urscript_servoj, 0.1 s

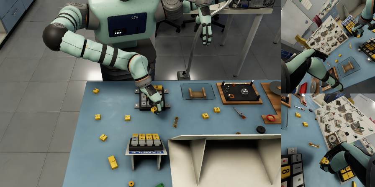R joints 116 42 -100 103 75 -58 95, 562 20 870, 4 2 -100, 91 42 4, 17, tips 13 23 104, 18 53 105, 3 53 105. L joints 81 101 -23 139 132 -109 101, 394 254 1066, 0 0 -100, -100 0 0, 81, tips 13 10 103, 18 -89 104, 3 -90 105. Torso joints 151. Base. Camera 1119 -174 1575, -67 16 -72, 24 97 0
servoj([2.0243, 0.7338, -1.7451, 1.7949, 1.3141, -1.0190, 1.6520]) # right
rq_move(201) # right
set_thumb([0.013, 0.023, 0.104]) # right
set_index([0.018, 0.053, 0.105]) # right
set_middle([0.003, 0.053, 0.105]) # right
servoj([1.4188, 1.7608, -0.3988, 2.4237, 2.3115, -1.9031, 1.7596]) # left
rq_move(0) # left
set_thumb([0.013, 0.010, 0.103]) # left
set_index([0.018, -0.089, 0.104]) # left
set_middle([0.003, -0.090, 0.105]) # left
set_torso([0.151])
set_base([0.000, 0.000, 0.0000])

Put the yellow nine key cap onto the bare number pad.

servoj([2.1151, 0.6577, -1.7860, 1.8983, 1.4134, -1.3092, 2.1460]) # right
rq_move(248) # right
set_thumb([0.014, 0.032, 0.102]) # right
set_index([0.018, 0.046, 0.103]) # right
set_middle([0.003, 0.050, 0.104]) # right
servoj([1.4182, 1.7598, -0.3992, 2.4231, 2.3099, -1.9032, 1.7593]) # left
set_base([0.000, 0.000, 0.0001])
